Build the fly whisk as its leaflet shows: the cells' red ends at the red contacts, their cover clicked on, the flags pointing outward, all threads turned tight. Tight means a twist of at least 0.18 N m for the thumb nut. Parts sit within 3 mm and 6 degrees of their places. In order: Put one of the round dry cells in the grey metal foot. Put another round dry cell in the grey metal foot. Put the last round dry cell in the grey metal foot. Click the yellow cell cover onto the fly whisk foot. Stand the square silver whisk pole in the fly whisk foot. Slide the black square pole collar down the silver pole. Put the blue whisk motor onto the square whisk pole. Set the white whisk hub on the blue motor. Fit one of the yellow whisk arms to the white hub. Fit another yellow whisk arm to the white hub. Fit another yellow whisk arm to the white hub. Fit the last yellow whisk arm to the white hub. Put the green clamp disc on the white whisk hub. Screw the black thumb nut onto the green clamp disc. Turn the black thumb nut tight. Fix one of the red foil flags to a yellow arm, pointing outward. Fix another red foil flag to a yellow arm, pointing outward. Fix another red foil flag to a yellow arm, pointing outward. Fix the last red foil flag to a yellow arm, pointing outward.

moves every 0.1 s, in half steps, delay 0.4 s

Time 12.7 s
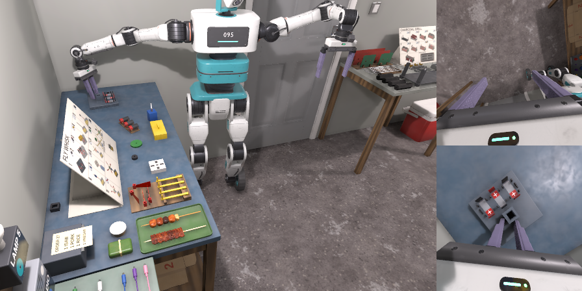C537 R329711634520598493464500407028e387627656 L642639579500600500402500482128e645582653

R515500482
R525500470
R536500455
R544498440
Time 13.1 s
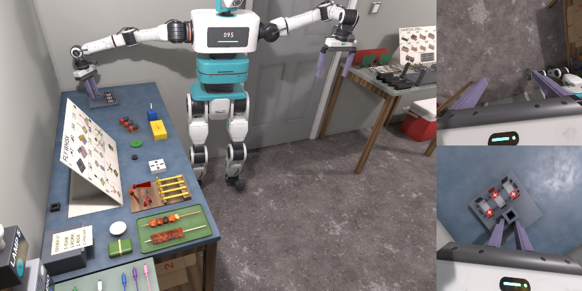C537 R329711633520598493464500407028e387627657 L642638579500600500402500482128e645582653

R552498430
R550496431 L504504499
R547496439e509514506 L502502498
R544494440491502492497e508516503
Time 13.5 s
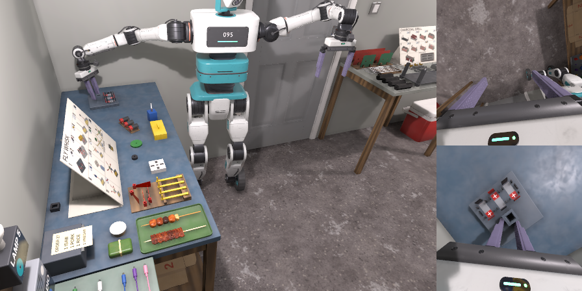C537 R332711632517599496464502407030e389627662 L641638579500600500402500483128e644582653

R547494435491502492500 L503502496
R549494435
R547494439
R546494441
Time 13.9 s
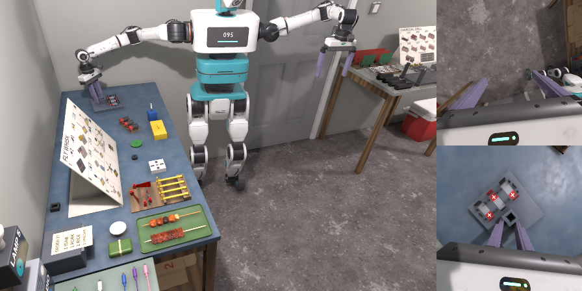C537 R339711623516599496465502406030e391628664 L641638579500600500402500483128e645582653

R545492439
R545492439
R532494455
hold
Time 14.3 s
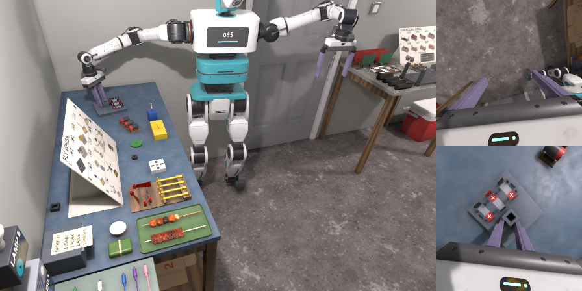C537 R346712615517598496465502406029e392628664 L642638579500600500402500482128e644582653

hold
hold
hold
hold
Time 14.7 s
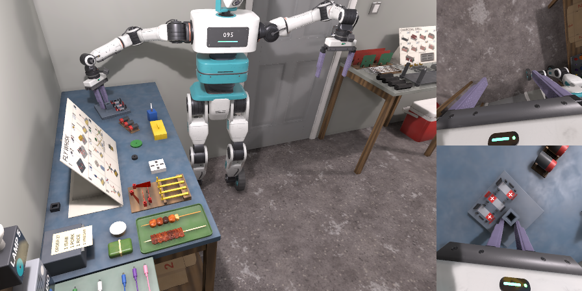C537 R351711609517598496465502406029e391628664 L642638579500600500402500482128e644582653

hold
R504498490495502495508
R499498496
R496500497
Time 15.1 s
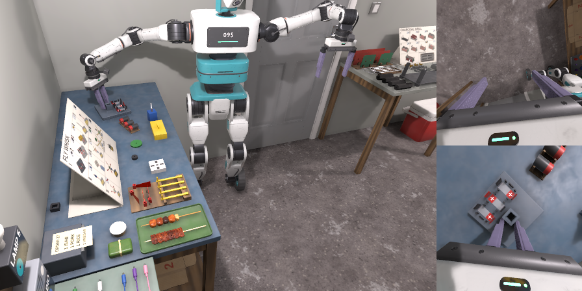C537 R352711608518598495465502406028e391628664 L642638579500600500402500482128e645582653

hold
R500500498498500500500
R500500502
hold
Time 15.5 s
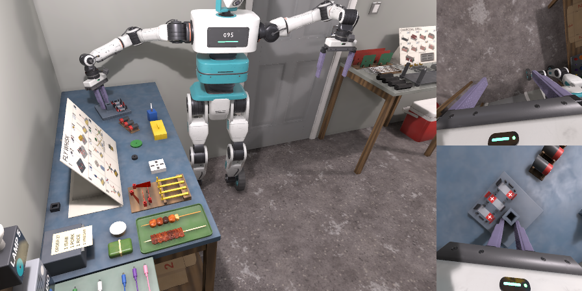C537 R352711608519598494464501407027e391628663 L642638579500600500402500482128e645582653

R500500500
hold
hold
R498476500
